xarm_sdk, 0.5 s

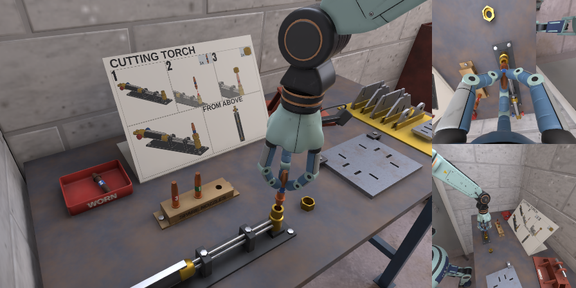R 317 173 145, 0 0 -100, -87 50 0, 8, tips 0 -12 146, 11 6 146, -11 7 146. Base. Camera -10 422 497, 77 -28 -58, -32 -95 2
arm.set_servo_cartesian([317.5, 173.2, 144.8, 179.9, 0.2, -119.9])
arm.set_gripper_position(50)
arm.move_thumb(0.0, -11.5, 145.8)
arm.move_index(10.7, 5.8, 146.0)
arm.move_middle(-10.8, 6.6, 145.8)
base.move(0.0, 0.0, 0.0)

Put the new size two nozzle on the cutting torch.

arm.set_servo_cartesian([318.6, 172.6, 138.7, 179.8, 0.0, -120.0])
arm.set_gripper_position(0)
arm.move_thumb(0.0, 1.1, 139.4)
arm.move_index(-5.1, -3.3, 135.4)
arm.move_middle(5.0, -2.5, 136.1)
